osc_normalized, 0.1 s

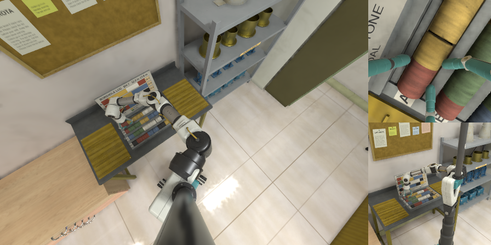R 675 -152 40, 8 -5 -100, -93 34 -9, 49, tips 0 -39 199, 23 14 198, -22 14 198. Base. Head -57 68. Camera 9 -55 1182, 20 -31 -93, -84 -55 0

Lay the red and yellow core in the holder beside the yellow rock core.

[-0.003, 0.004, 0.031, 0.000, 0.000, 0.000, 0.31, 0.000, -0.025, 0.000, 0.028, 0.016, 0.000, -0.033, 0.017, 0.006, 0.000, 0.000, 0.000, 0.000, 0.000]
